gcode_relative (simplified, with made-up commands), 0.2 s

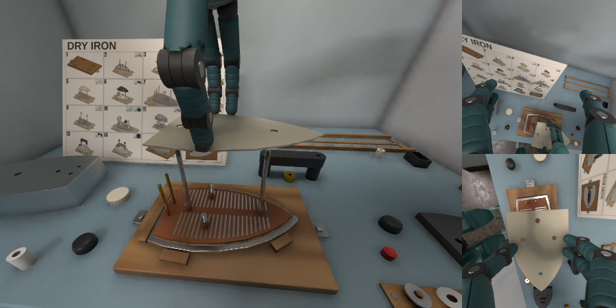R 355 -17 176, 2 -2 -100, 96 -28 3, 71, tips 0 -42 145, 12 46 147, -12 45 147. L 536 63 403, 48 -16 -86, -4 -99 16, 126, tips 0 75 145, 12 -74 147, -12 -74 147. Base. Head -8 32. Camera 196 -12 226, 84 -12 -53, -14 -99 0

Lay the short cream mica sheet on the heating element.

T1 G91 G1 X-5.3 Y5.7 Z-10.3 A0.4 B-0.3 C3.0 S56.6
